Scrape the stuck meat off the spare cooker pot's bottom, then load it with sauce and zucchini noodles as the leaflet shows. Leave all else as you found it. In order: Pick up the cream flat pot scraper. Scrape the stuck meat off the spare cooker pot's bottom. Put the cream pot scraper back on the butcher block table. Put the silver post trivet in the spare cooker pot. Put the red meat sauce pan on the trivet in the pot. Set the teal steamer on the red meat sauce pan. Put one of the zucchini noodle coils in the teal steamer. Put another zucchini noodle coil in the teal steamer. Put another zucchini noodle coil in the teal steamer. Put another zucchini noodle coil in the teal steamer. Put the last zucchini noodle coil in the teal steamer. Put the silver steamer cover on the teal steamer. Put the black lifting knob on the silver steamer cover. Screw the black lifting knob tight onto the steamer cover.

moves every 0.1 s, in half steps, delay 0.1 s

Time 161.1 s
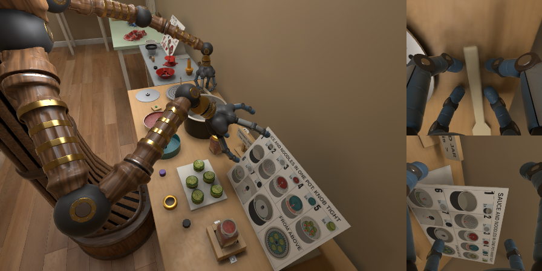C543 R543636398576564508556441442187t500396679i603500679m500603679r397500679e437608303 L507696582500600498535502594056t500538679i538500678m500462679r461500679e412581577

Lt500501500
L498486499501500498500
L498464499503502497500
L494440500506506490500t500495500i495500500m500504500r504500500e474458536
L490426499513510479500t500495500e450442555
L483420496516514475500t500495500i495500500m500505500r505500500e438440557
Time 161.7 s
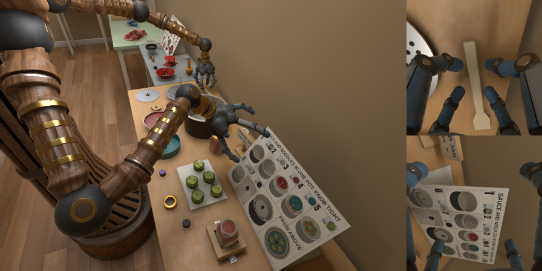C543 R544637398576564508556441442187t500396679i603500679m500603679r397500679e437609303 L507687582506600503537495593053t500536679i537500679m500463679r463500679e408576582

L475418492516516475500t500495500i495500500m500505500r505500500e435444552
L467420490516516475500i495500500m500505500r505500500e430444548
L453424484518516476500t500499499i497500499m500502499r502500499
L439432479514516483500t500494498i491500497m500508497r508500497
L424444475506518502500t500499500i498500500m500501500r501500500
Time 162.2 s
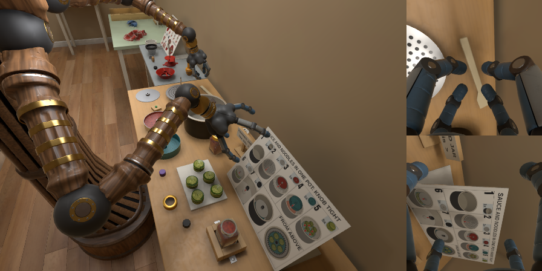C543 R543636398576564508556441442187t500396679i603500679m500603679r397500679e437609303 L497664579532593517548468582039t500529678i529500678m500471678r470500678e384556599

L417458474497518519500t500497499i495500498m500505498r505500498
L419472475491516529500t500502502i504500502m500497502r498500502e482452508
L420482477487516534500t500502501i503500501e495460503
L420484477486516532500e495468503
L427488477485514530500e495482503
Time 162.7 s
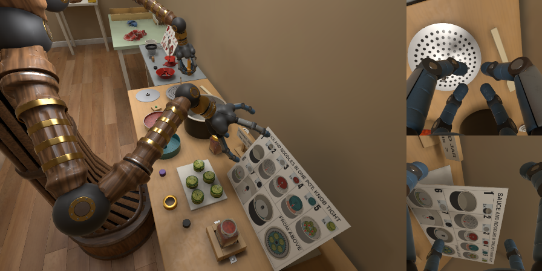C543 R543637398576564508556441442187t500396679i603500679m500603679r397500679e437608303 L477656572515599509564484575039t500529679i529500679m500471679r471500679e378546602

Re504498501 L442488482486512525500e500490500
L461492487490508518500
L481496494495504509500
hold
hold
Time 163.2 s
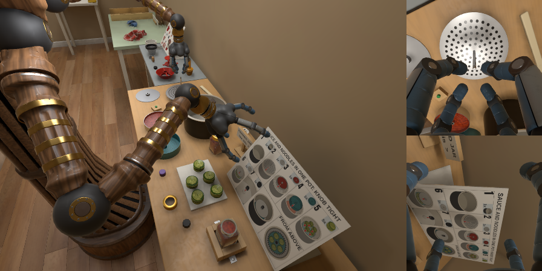C543 R543636398576564508556441442187t500396679i603500679m500603679r397500679e437608303 L465654568501600500571499571040t500530679i529500679m500470679r470500679e375542603

hold
hold
L500524494
L499550492t500497500i497500500m500503500r503500500
L498558493t500495500i495500500m500505500r505500500
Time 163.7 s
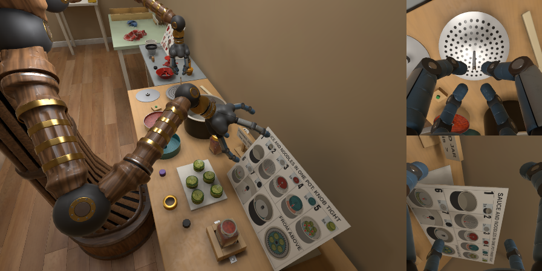C543 R543636398576564508556441442187t500396679i603500679m500603679r397500679e437608303 L465660567500600500571500571039t500529679i529500679m500471679r471500679e377546602

L498550496t500495500m500505500r506500500e515530495
L497542497t500495500i495500500m500506500r506500500
L498532499t500497499i496500498m500505498r505500498
L497516500t500492496i488500494m500512494r512500494
Lt500499499i498500499m500503499r503500499
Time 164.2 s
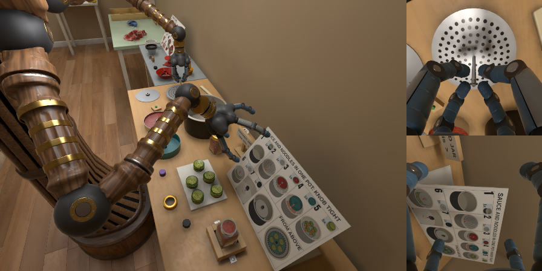C543 R543636398576564508556441442187t500396679i603500679m500603679r397500679e437608303 L465671567500600500571500571021t500521677i520500677m500480677r481500677e379553602

Lt500497499i495500498m500505498r506500498
Lt500503502i505500503m500496503r496500503
Lt500499502i501500503m500500502r500500502
L498500499t500498502i501500503r500500503
Lt500496501i497500501m500503501r503500501
Lt500495500i495500500m500504500r505500500
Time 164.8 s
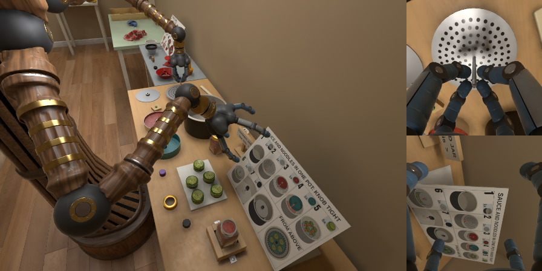C543 R543636398576564508556441442187t500396679i603500679m500603679r397500679e437608303 L465671567500600500571500571018t500519679i520500679m500482678r482500679e379553602

Lt500494500i494500500m500505501r506500500
Lt500494500i494500500m500505500r506500500
Lt500494500i494500500m500506500r506500500
Lt500500499i499500499m500507499r507500499
Lm500507499r502500499
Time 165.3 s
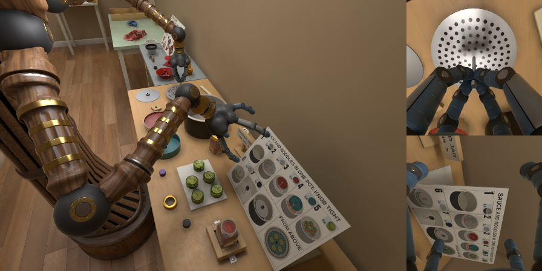C543 R543636398576564508556441442187t500396679i603500679m500603679r397500679e437608303 L465671567500600500571500571006t500512680i514500680m500487680r488500680e379553602

Lt500491495i489500494m500509494r511500493
Lt500483492i478500488m500518488r520500487
Lt500480489i473500484m500523483r526499483
Lr525500483
Lt500482489i474502483m500525483r525501483
Li473502483r526501483
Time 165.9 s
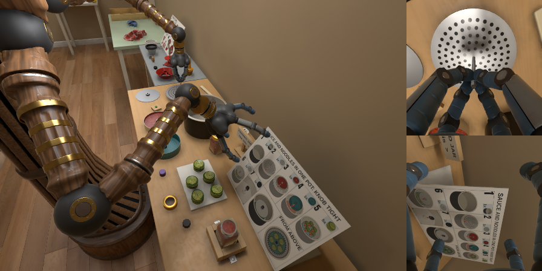C543 R543636398576564508556441442187t500396679i603500679m500603679r397500679e437608303 L465671567500600500571500571001t500511679i512499679m500489679r491500679e379553602

Lt500481489i473502482m500526482r526501482
L498494499t500481488i472502481m501527481r527501481
L498472499t500480487i471502480r528501480
L498444499m501528480
L501418493t500478485i468502477m501531477r531501477e497450503
L506402484t500477484i466502475m501533475r533501475e503440500
L511400472e515442495
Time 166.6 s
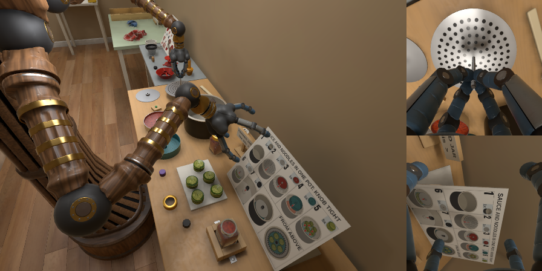C543 R543636398576564508556441442187t500396679i603500679m500603679r397500679e437608303 L466660567501600500571499571001t500510679i512499679m500490679r491500679e377546602

L517404462e525448490
L524414447e537456484
L529424435e545466481
L534436426e556476477
L538450419e566482472
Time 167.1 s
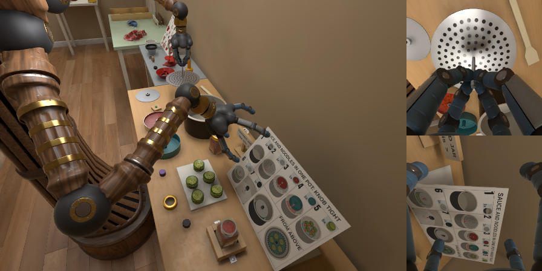C543 R543636398576564508556441442187t500396679i603500679m500603679r397500679e437609303 L471636555500600500571499571001t500510679i512499679m500490679r491500679e383532600

L539462415e575484464
L540468410e578496461
L541478409e578502458
L542484407i466504475e579502454
L542490407e581508448
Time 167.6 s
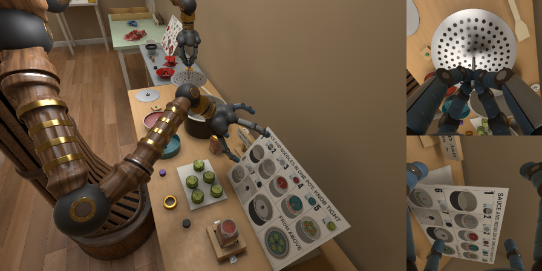C543 R543636398576564508556441442187t500396679i603500679m500603679r397500679e437608303 L483627531500600500571500571001t500510679i512499679m500490679r491500679e401528591

L541492409e578510446
L540494408e576512441
L541496409e575512437
L541498409e573514433
L541502409498500499500e567512431
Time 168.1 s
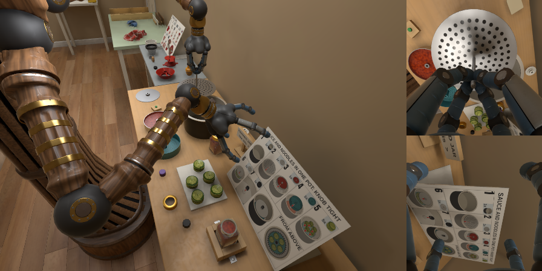C543 R543636397576564508556441442187t500396679i603500679m500603679r397500679e437608303 L495625506500600500571500571001t500510679i512499679m500490679r491500679e422529576

L540510410t501477485m502533475r532500476e564516428
L536518418e558526432
L523524446e539530454
L508528475e521528476
L498518496e508514491
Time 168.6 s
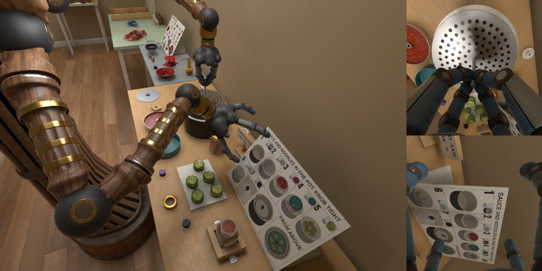C543 R544637397576564508556441442187t500396679i603500679m500603679r397500679e437608303 L506630483499600500571500571001t500510679i512499679m500490679r491500679e438534559

hold
L497496503
hold
L497500500
L499518502
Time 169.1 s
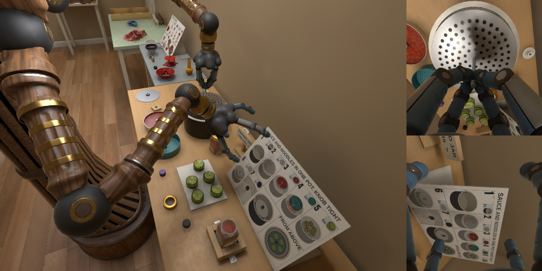C543 R543636397576564508556441442187t500396679i603500679m500603679r397500679e437608303 L506632483500600500571500571001t500510679i512499679m500490679r491500679e438536558

L499538504
L496562505e506538492
Re506500502 L497578503e510546488
L497584500e509552487
L497582500e509554487
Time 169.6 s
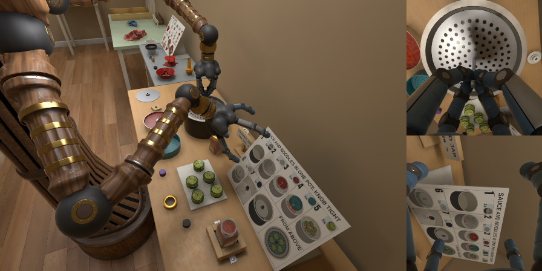C543 R544636397576564508556441442187t500396679i603500679m500603679r397500679e437608303 L507648483499600500571501571001t500510679i512499679m500490679r491500679e440546556

L494588500e506558484
L496582502e506556484
L499556502e505538485
L494538500t501482489i473504482m502526482r524500484e502528491
Lt500494497i490501495m501509495r509500495
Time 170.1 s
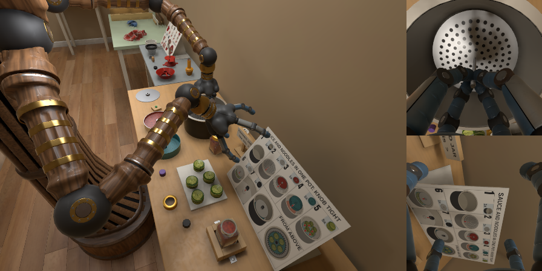C543 R543637397576564508556441442187t500396679i603500679m500603679r397500679e437608303 L506668483499600500571501571001t500510679i512499679m500490679r491500679e441557553

L496498502t500501500i501500500m500499500r499500500
Lt500501500i501500500m500499500
Lt500501499i502500499m500499499r499500499
Lt500502499i502500499m500498499r499500499
Lt500505499i505500499m500495499r493500499
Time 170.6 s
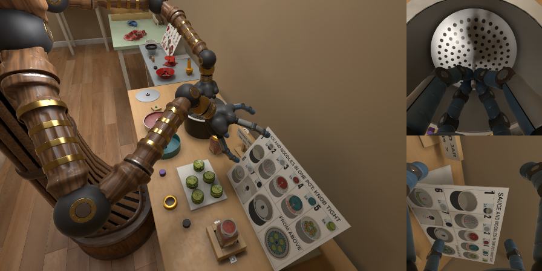C543 R543636397576564508556441442187t500396679i603500679m500603679r397500679e437608303 L506670483500600500571500571006t500513680i515499680m500487680r489500680e441558553

Lt500511499i510501499m500489499r486500499
R488498508497498500500 L497488500t500514500i514501500m500485500r483500500
R468502525492492503500 L497468500t500513501i513501501m500486501r486500501
R445506543486486507500e526490506 L496446505501500496500t500502501i502500501m500497501r497500501
R429510555484480507500e533486510 L495424515505500488500t500503500i503500500m500496500r497500500e493444520
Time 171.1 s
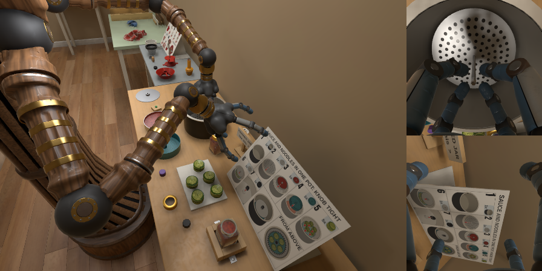C543 R541637400575565508558440445187t500396679i603500679m500603679r397500679e438608304 L506667483500600500571500571035t500528679i528500679m500473678r473500679e440556554

R421510564482478508500e542486515 L492416528507500480500t500503500i503500500m500497500r497500500e483432533
R420510566481478510500e550486522 L490424552509500474500e467434548
R420510566481476510500e551488530 L488442576511500472500t500502500i502500500e455444556
R420512566482476511500e550492534 L489460590511500472500e448456561
R420512566484476513500e551494539 L486474596511500472500e442470561
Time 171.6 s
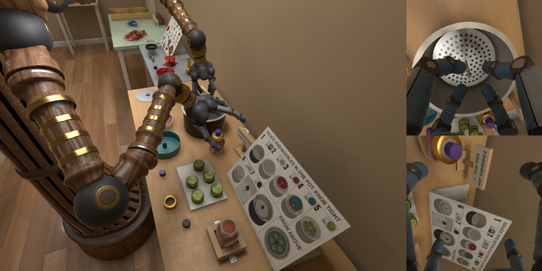C543 R520640416568572512572437469187t500396679i603500679m500603679r397500679e448604308 L506647494520598507569481570043t500532679i532500679m500469679r469500679e433539566

R421514564485474511500e552496544 L485486598512500471500e438482560
R421512564485474511500e552500550 L487492599512500471500e437492559
R420512563485474511500e551502557 L487498599512500471500e434504556
R421512564485472511500e550502564 L487502599512500471500e431514557
R421512564484472513500e550504571 L485508600510500469500e428526554
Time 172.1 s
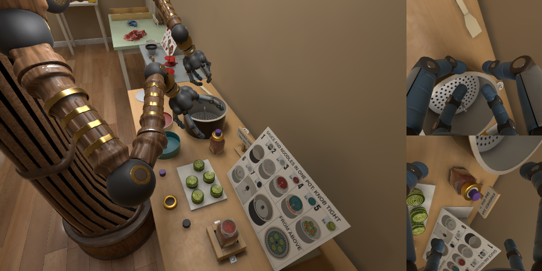C543 R496645435556581516582443500187t500396679i603500679m500603679r397500679e464604323 L503643524548586518559453566044t500532679i532500679m500469679r469500679e411535586

R421512564484474515500e549506578 L487510599510500469500e423538553
R423512563484474515500e546508584 L488516597510500469500
R427514561483474517500e542510589 L488524587511500472500
R429514558482474518500e547496590 L489532562509500477500
R431516557483474517500e557468593 L494532535506498484500
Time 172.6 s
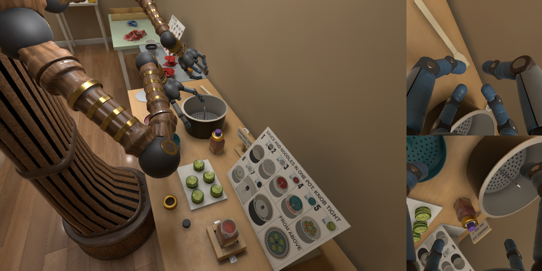C543 R477648451542589516585455526187t500396679i603500679m500603679r397500679e474605341 L501647548567570525546435561044t500532679i532500679m500468679r469500679e393544596

R431518557484474518500e566444596 L497518513502498491500
R432522555486474520500e550456593 L499504502503500497500
R432524555486474520500e524490586
R432526555487472518500e506510582
R433530554489472519500e500512577
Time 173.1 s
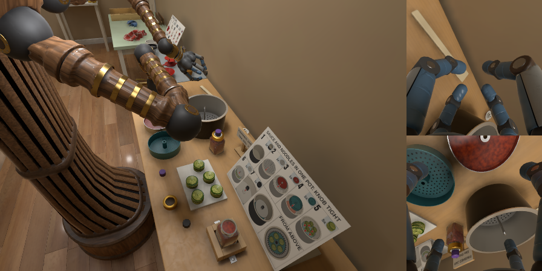C543 R456655468522597508580477555187t500396679i603500679m500603679r397500679e487598373 L501651553572564527541430559044t500532679i532500679m500468679r469500679e388551598

R436538550490472521500e494516569
R441550547490472521500e489520559
R452556538492474519500e487520546
R471554522495480515500e489516525
R487540510499486510500
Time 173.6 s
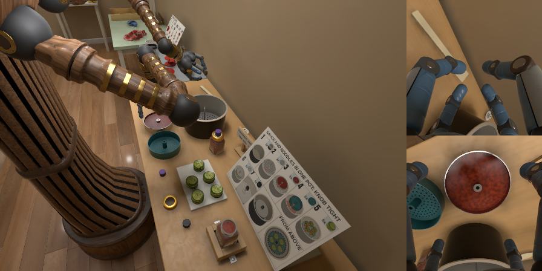C543 R441667480505600501567496574187t500396679i603500679m500603679r397500679e485602387 L501651553572564527540430559044t500532679i532500679m500468679r469500679e389551598

R496520502500494506500
R500504497
hold
hold
hold
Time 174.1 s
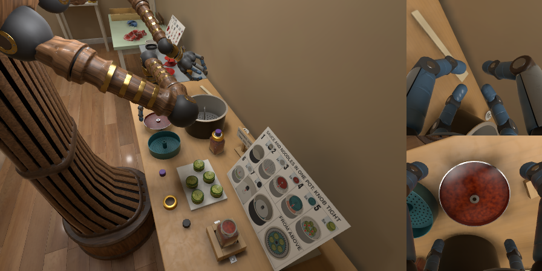C543 R439672482500600500562500578187t500396679i603500679m500603679r397500679e484604388 L501651553572564527540430559044t500532679i532500679m500468679r469500679e389551598

hold
R500500494 L501498496
R501500493
hold
hold
R498504499
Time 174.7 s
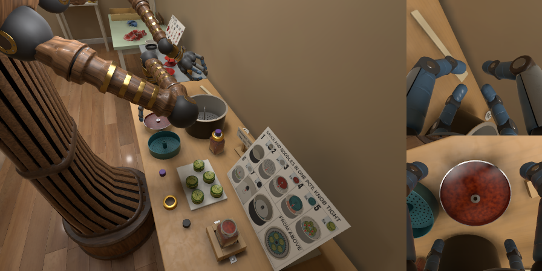C543 R440672481500600500562500578187t500396679i603500679m500603679r397500679e484604387 L501651553572564527540430559044t500532679i532500679m500468679r469500679e389551598

R500534503
R502564504
R502572501e486522498
R500566500e488516498 L498498496
R498554499
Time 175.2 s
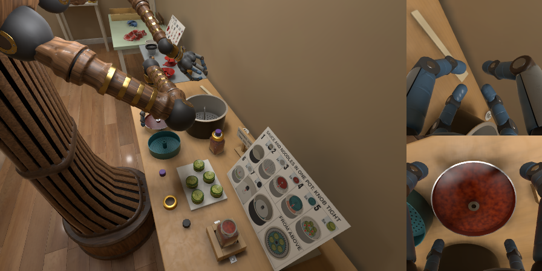C543 R440684482500600500562500578187t500396679i603500679m500603679r397500679e482608387 L501651553572564527540430559044t500532679i532500679m500468679r469500679e389551598

R498542496
R500522497
hold
hold
Rt500504500i498500500m500498500r502500500
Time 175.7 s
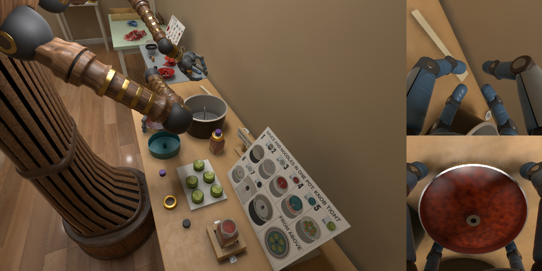C543 R440693482500600500562500578187t500396679i603500679m500603679r397500679e479611387 L501651553572564527540430559044t500532679i532500679m500468679r469500679e389551598

R498500499t500510500i492500500m500492500r508500500
Rt500512500i489500500m500489500r511500500
Rt500509500i489500500m500489500r511500500
Rt500506500i496500500m500496500r504500500
Rt500493500i496500500m500496500r504500500
Rt500498501i494500501m500494501r507500501
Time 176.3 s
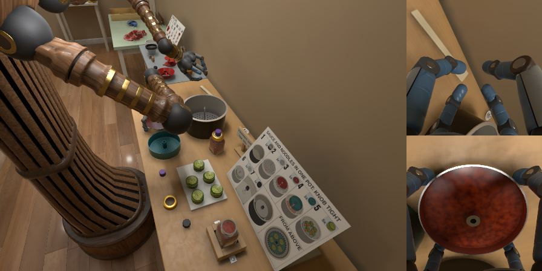C543 R440694482500600500562500578163t500408679i591500679m500591679r408500679e479611387 L501651553572564527540430559044t500532679i532500679m500468679r469500679e389551598

Rt500510502i479500501m500479501r522500501
Rt500524502i464500499m500465499r536500499
Rt500524501i460501498m500463498r540500498
Rt500521501i463501499m500465498r538500499
Rt500519501i466501499m500468499r535501499
Rt500517502i469501500m500471500r532500500
Rt500515501i472500500m500474500r529500500
Rt500513501i474501500m500476500r526500500
R500494497t500511501i477501501m500479500r524500501
R498472496i478501501m500480501r523501501
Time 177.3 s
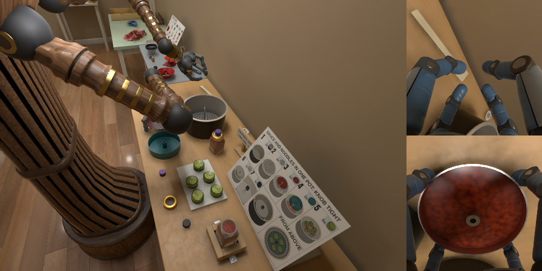C543 R440694483500600500562500578159t500408680i589500679m500587679r411500679e479611387 L501651553572564527540430559044t500532679i532500679m500468679r469500679e389551598

R500446497t500510501i479501501m500481501r522501501
R501420498r521501501e520470507
R504400498r522501501e525462508
R507394498e526458509
R513398498e523458509
